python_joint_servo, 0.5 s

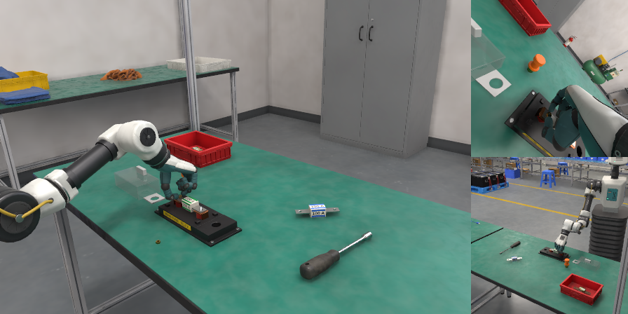R joints 31 5 78 -6 -73 6, 599 -302 43, -4 -11 -99, 99 -16 -2, 3, tips 17 34 106, 18 60 108, 7 44 71, -10 42 61, -21 40 56. Torso joints 351. Base. Camera -122 -950 513, 78 51 -35, 53 -84 -4
arm.servo_j([0.544, 0.083, 1.368, -0.108, -1.267, 0.098])
arm.gripper.move(0.003)
arm.move_thumb(0.017, 0.034, 0.106)
arm.move_index(0.018, 0.060, 0.108)
arm.move_middle(0.007, 0.044, 0.071)
arm.move_ring(-0.010, 0.042, 0.061)
arm.move_little(-0.021, 0.040, 0.056)
torso.move(0.351)
base.move(0.000, 0.000, 0.000)

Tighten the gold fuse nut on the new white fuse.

arm.servo_j([0.720, 0.254, 1.169, 0.580, -1.455, -0.850])
arm.gripper.move(0.000)
arm.move_thumb(0.018, 0.036, 0.105)
arm.move_index(0.018, 0.055, 0.107)
arm.move_middle(0.006, 0.044, 0.075)
arm.move_ring(-0.010, 0.040, 0.066)
arm.move_little(-0.021, 0.039, 0.060)
